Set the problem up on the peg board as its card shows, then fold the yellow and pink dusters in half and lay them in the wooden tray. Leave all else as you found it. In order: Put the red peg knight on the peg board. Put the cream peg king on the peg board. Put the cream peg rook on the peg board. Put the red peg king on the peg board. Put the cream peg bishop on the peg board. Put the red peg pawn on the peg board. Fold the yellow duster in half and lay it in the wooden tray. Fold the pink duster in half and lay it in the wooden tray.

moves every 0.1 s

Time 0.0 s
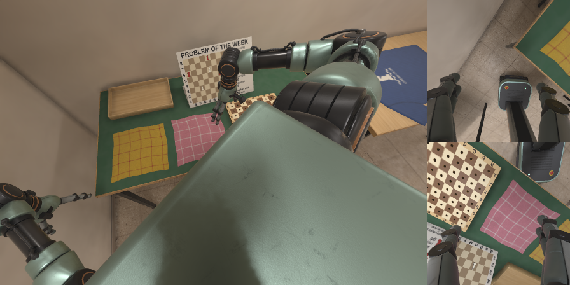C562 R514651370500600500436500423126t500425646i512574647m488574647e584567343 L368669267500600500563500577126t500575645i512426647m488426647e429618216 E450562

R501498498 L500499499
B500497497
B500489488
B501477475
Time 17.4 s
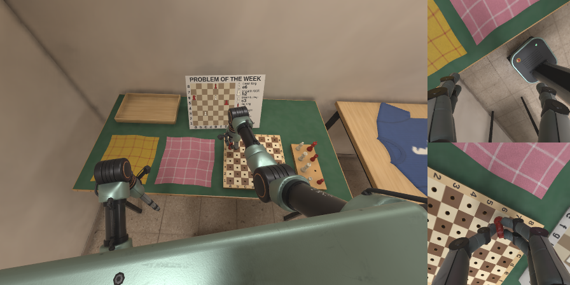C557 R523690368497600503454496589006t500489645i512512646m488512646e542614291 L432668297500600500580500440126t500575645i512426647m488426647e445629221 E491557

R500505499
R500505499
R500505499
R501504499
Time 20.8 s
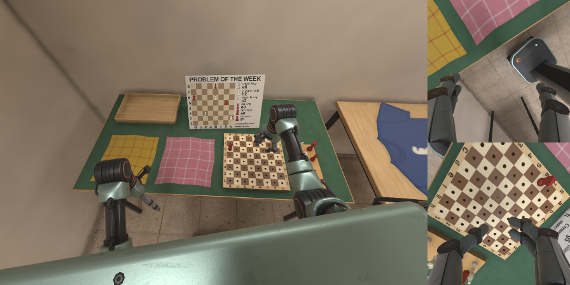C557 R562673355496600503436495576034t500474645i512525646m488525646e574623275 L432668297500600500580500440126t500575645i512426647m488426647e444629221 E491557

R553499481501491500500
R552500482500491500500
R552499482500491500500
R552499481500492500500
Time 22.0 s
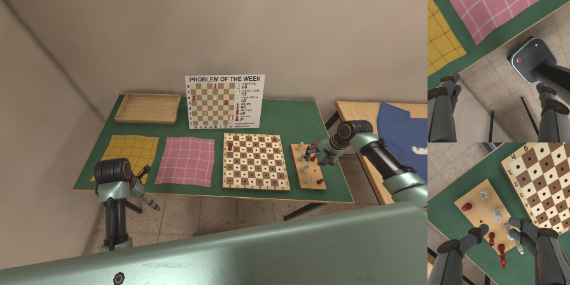C557 R613673338494600503416493553034t500474645i512525646m488525646e620599258 L432668297500600500580500440126t500575645i512426647m488426647e444629221 E491557

hold
R499498499
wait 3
R498499499
hold
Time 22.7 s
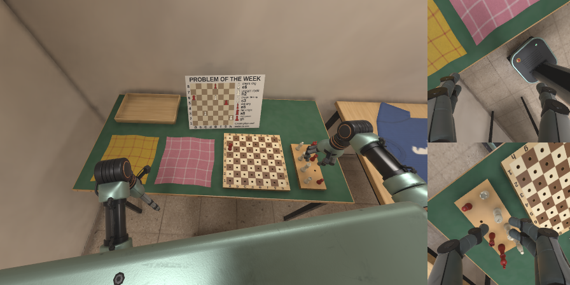C557 R613673338494600503416493554034t500474645i512525646m488525646e620599258 L432668297500600500580500440126t500575645i512426647m488426647e444629221 E491557

hold
hold
R500509499
R500519500
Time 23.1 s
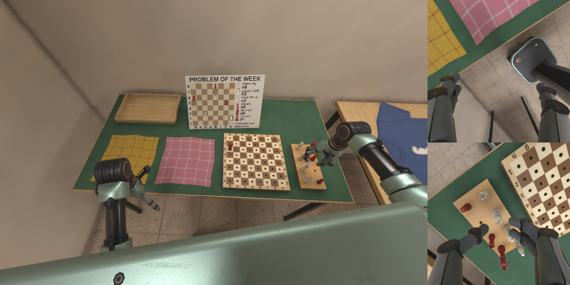C557 R613676338494600503416493554034t500474645i512525646m488525646e619600258 L432668297500600500580500440126t500575645i512426647m488426647e444629221 E491557

R500524500
R500522499
R499519499
R499514499
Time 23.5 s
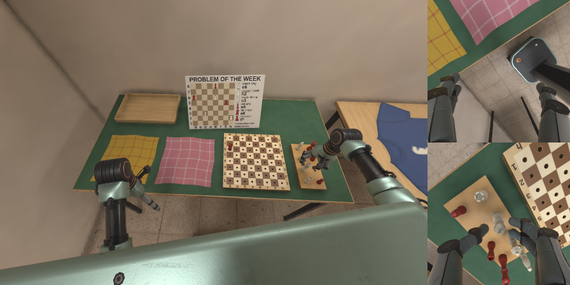C557 R613684338494600503416493554034t500474645i512525646m488525646e613606259 L432668297500600500580500440126t500575645i512426647m488426647e444629221 E491557

R499508499
hold
hold
Rt500504500i500496500m500497500
Rt500505500i500495500m500496500
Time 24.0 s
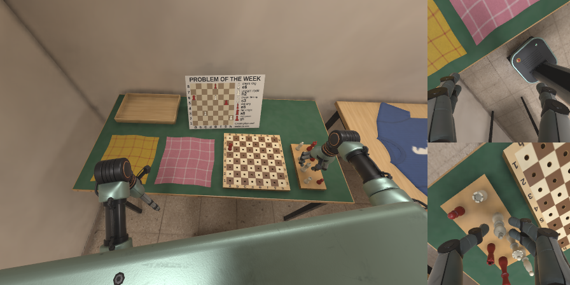C557 R613686338494600503416493554031t500476645i512523646m488524646e612608259 L432668297500600500580500440126t500575645i512426647m488426647e444629221 E491557

hold
Rt500505500i500495500m500496500
Rt500505500i500495500m500496500
Rt500505500i500495500m500496500
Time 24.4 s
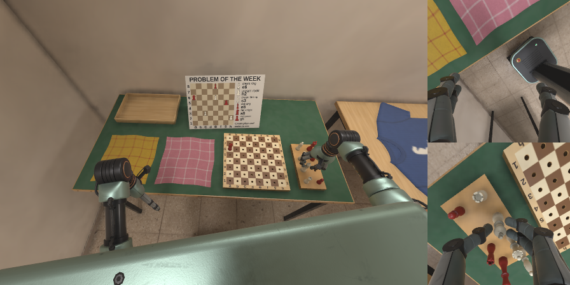C557 R613686338494600503416493554020t500482645i512518646m488520646e612607259 L432668297500600500580500440126t500575645i512426647m488426647e444629221 E491557

Rt500505500i500495500m500496500
Rt500505500i500495500m500496500
Rt500505500i500495500m500496500
Rt500505500i500495500m500496500
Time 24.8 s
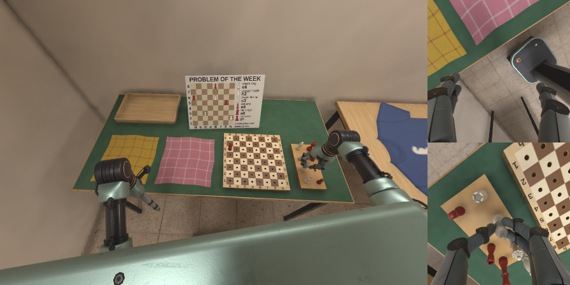C557 R613686338494600503416493554009t500487645i512512647m488515646e612607259 L432668297500600500580500440126t500575645i512426647m488426647e444629221 E491557

Rt500505500i500495500m500496500
Rt500499500i500495500m500501500
R500497499i500494500m500501500
R500491499i500494499
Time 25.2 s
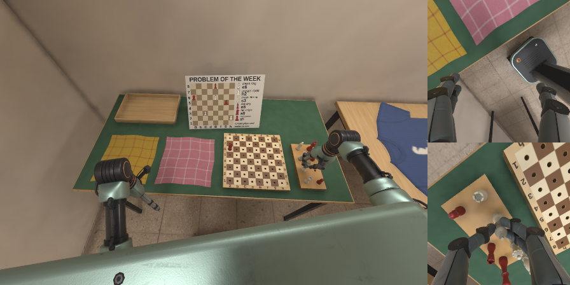C557 R613686338494600503416493554008t500487646i512508647m488516647e612607259 L432668297500600500580500440126t500575645i512426647m488426647e444629221 E491557

R499482499t500508497i500495497m500495498
R499474499t500514495i500494496m500491497
R499468498t500512495
R499457499t500511496i500496498m500489497
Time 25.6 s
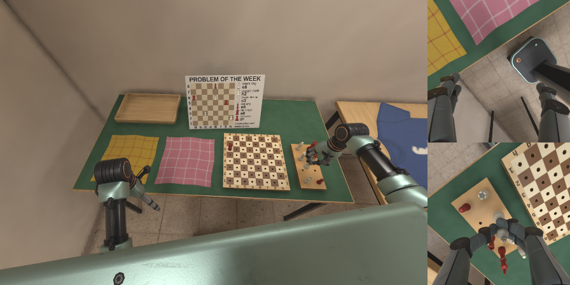C557 R613675338494600504416493554001t500491645i512503644m488516647e618602258 L432668297500600500580500440126t500575645i512426647m488426647e444629221 E491557

R496451501t500509496m500488496
R483454508t500510495m500486495
R468468515t500512495i500497499m500484494
R456482522t500513493i500496498m500483493
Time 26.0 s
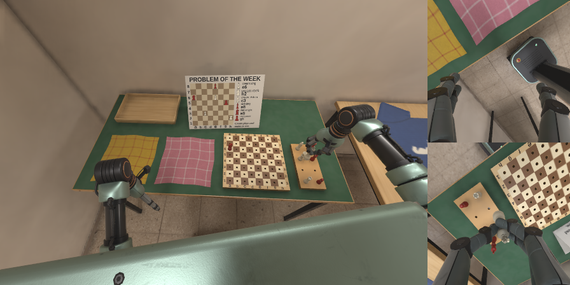C557 R606659342494600504416493554000t500492644i512503644m488516647e621596261 L432667297500600500580500440126t500575645i512426647m488426647e444629222 E491557

R451493525t500508496i500499500m500487495
R449498526i500500501m500486495
R450499526t500508497
R449498525
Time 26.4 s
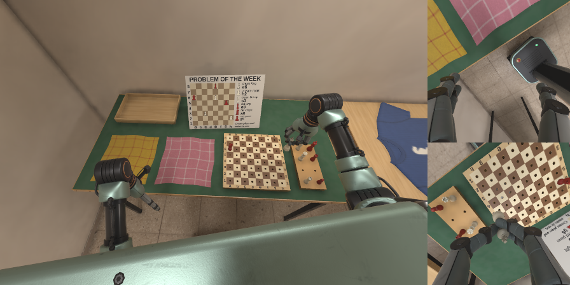C557 R583658354494600503416493554000t500492645i512502645m488516647e600613273 L432668297500600500580500440126t500575645i512426647m488426647e444629221 E491557

R451498524
R451499525
R452499525501500500500
R460498520t500509495m500485494
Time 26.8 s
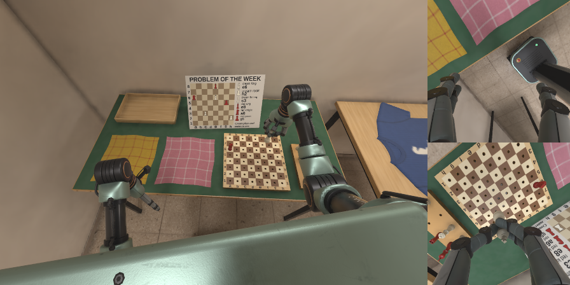C557 R565658364494600503416493553000t500492645i512503645m488516647e577618285 L432668297500600500580500440126t500575645i512426647m488426647e445629221 E491557

R471498514t500509496i500501500m500486495
R485499506m500486494
R495499501t500508496
hold
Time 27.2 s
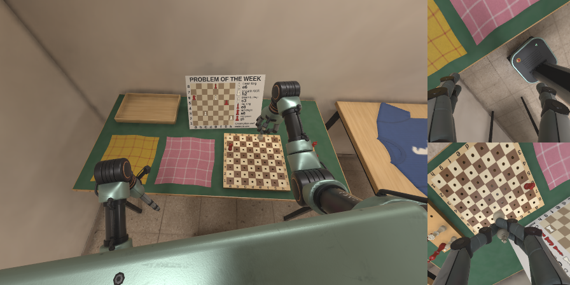C557 R557658368494600504416493553000t500492645i512503645m488516647e569617288 L432668297500600500580500440126t500575645i512426647m488426647e445629221 E491557

hold
hold
hold
R501500499
hold
